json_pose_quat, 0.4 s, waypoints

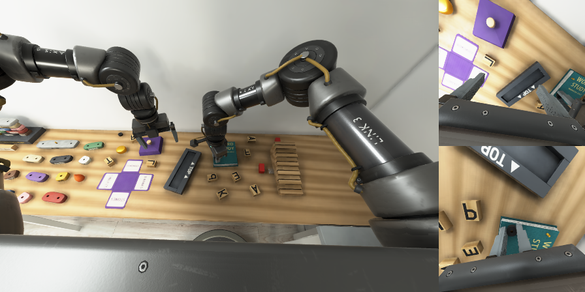R 482 26 838, 1 0 -100, 88 47 0, 20. L 481 246 946, 0 0 -100, 31 -95 0, 110. Base. Camera 124 3 1401, 60 2 -80, 3 -100 0
{"right": {"position": [0.482, 0.026, 0.838], "rotation": [0.002, 0.514, 0.858, 0.001], "gripper": 0.020}, "left": {"position": [0.481, 0.246, 0.946], "rotation": [0.002, 0.987, 0.158, 0.002], "gripper": 0.110}, "base": [0.000, 0.000, 0.000]}

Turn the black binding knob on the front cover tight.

{"right": {"position": [0.482, 0.026, 0.837], "rotation": [0.000, 0.834, 0.552, 0.002], "gripper": 0.010}, "left": {"position": [0.481, 0.246, 0.945]}}
